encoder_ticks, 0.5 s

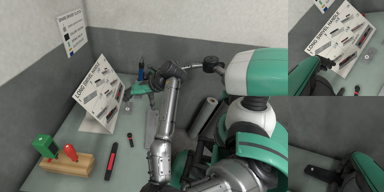R joints 105 55 -103 89 37 -64 130, 708 -347 5, 47 17 -87, 40 -92 4, 14, tips 17 26 106, 17 66 108, 6 44 75, -10 41 65, -22 39 60. L joints 120 54 -69 121 78 -98 64, 501 145 261, 0 0 -100, -100 0 0, 96, tips 15 12 123, 21 -106 124, 4 -106 125, -13 -107 122, -28 -104 102. Torso joints 114. Base. Camera 327 508 661, 30 -68 -67, -87 -48 9
3238,2677,873,3065,2473,1323,3531,14,17,26,106,17,66,108,6,44,75,-10,41,65,-22,39,60,3418,2661,1260,3429,2937,935,2778,96,15,12,123,21,-106,124,4,-106,125,-13,-107,122,-28,-104,102,114,0,0,2048

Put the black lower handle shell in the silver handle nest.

3234,2678,872,3066,2469,1326,3535,0,18,36,102,20,54,102,6,44,70,-10,41,61,-20,40,56,3419,2659,1260,3428,2937,935,2778,96,15,12,123,21,-106,124,4,-106,125,-13,-107,122,-28,-104,102,113,0,0,2048
